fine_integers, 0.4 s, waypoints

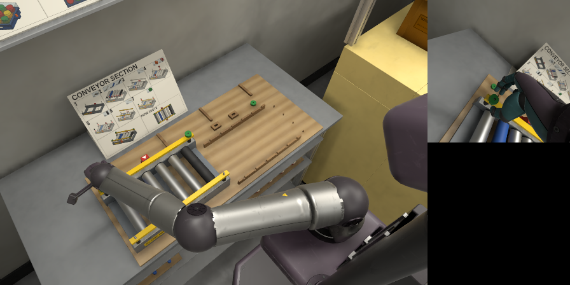R 628 444 151, 0 0 -100, 100 10 0, 35, tips 14 22 124, 24 72 125, 6 72 125, -10 40 66, -21 39 60. Base. Camera 8 420 1130, 44 -33 -83, -61 -79 -1
62784,44374,15082,21098,23248,-11,3537,1449,2155,12431,2385,7166,12521,576,7218,12525,-991,4036,6620,-2094,3885,6003,0,0,0

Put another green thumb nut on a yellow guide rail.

66252,41337,15672,19390,24656,196,3441,1550,2254,12431,2357,7228,12587,579,7199,12519,-997,4050,6594,-2061,3882,6010,7,11,-1
